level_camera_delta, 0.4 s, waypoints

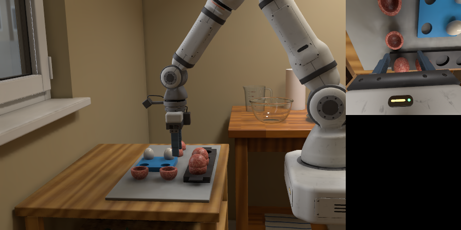R -1 339 1276, 0 100 1, 12 -1 99, 68. Base. Camera 440, -1 18 98, 100 4 0

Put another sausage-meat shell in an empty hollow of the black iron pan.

R472521479500504501500 B500500500
